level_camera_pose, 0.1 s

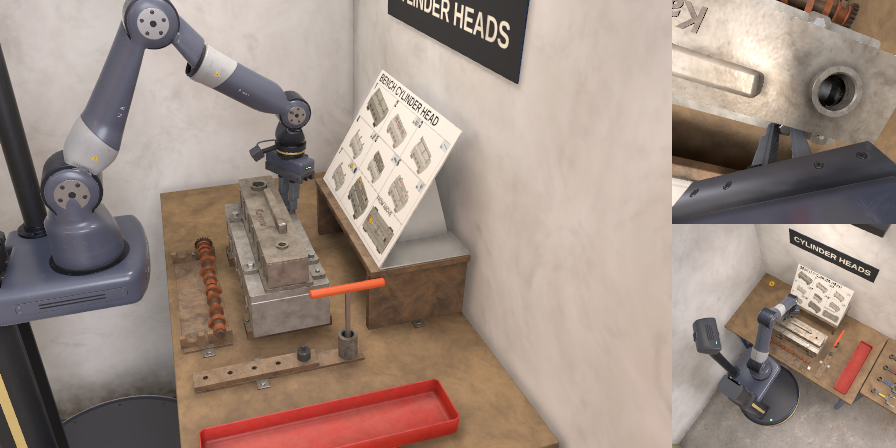R -120 667 1283, -8 100 -3, -76 -5 65, 18. Base. Camera 793, -1 49 87, 100 1 0
R470667571492600497424495565018 B500500500

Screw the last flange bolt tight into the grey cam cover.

R471666571492600497404493526018
